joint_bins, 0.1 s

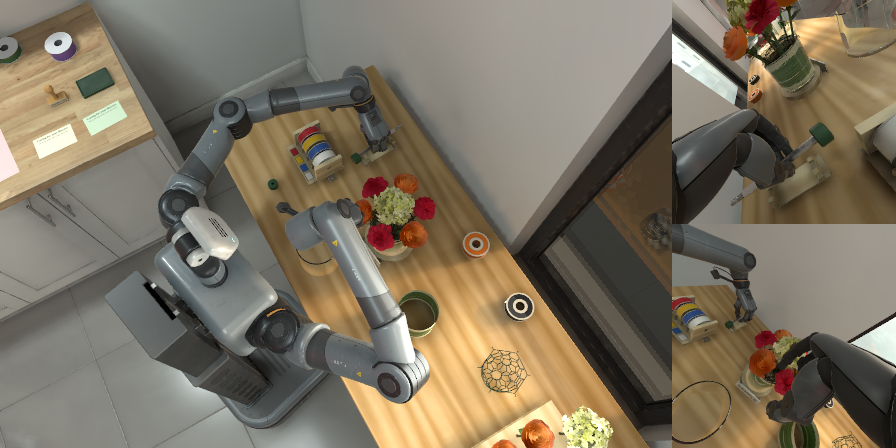R joints 107 89 -52 128 -76 97 -112, 350 -113 322, 0 1 -100, 100 -1 0, 31, tips 17 13 123, 26 79 125, 6 44 75, -13 40 67. L joints 83 44 -69 64 124 -75 -68, 658 89 78, 3 -1 -100, 16 99 -1, 6, tips 17 -34 123, 24 -58 124, 6 -57 125, -14 -42 56. Torso joints 580. Base. Camera 42 -502 1558, 22 30 -93, 73 -68 -4

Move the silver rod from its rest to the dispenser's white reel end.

128 128 128 128 128 128 128 83 128 128 128 128 128 128 128 128 128 128 128 128 134 142 124 153 122 142 153 0 128 128 128 128 128 128 128 128 128 128 128 128 129 128 128 128
